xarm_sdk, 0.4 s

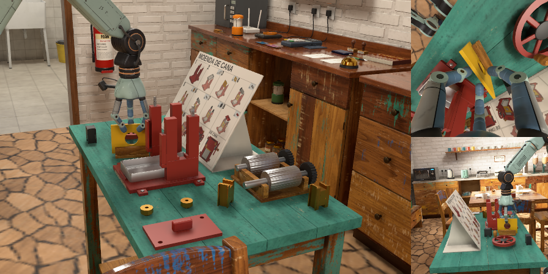R 434 134 93, 0 0 -100, 95 31 0, 34, tips 0 -25 147, 22 13 147, -22 13 147. Base. Camera 105 -1174 540, 38 86 -34, 92 -39 2
arm.set_servo_cartesian([434.1, 133.7, 92.7, 179.8, 0.1, 108.0])
arm.set_gripper_position(203)
arm.move_thumb(0.0, -24.5, 146.6)
arm.move_index(21.8, 12.8, 146.8)
arm.move_middle(-21.7, 12.8, 146.8)
base.move(0.0, 0.0, 0.0)

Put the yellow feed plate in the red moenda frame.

arm.set_servo_cartesian([434.2, 133.7, 92.9, 179.8, 0.1, 108.0])
arm.set_gripper_position(102)
arm.move_thumb(0.0, -15.8, 146.6)
arm.move_index(13.6, 7.9, 146.9)
arm.move_middle(-13.5, 7.9, 146.9)
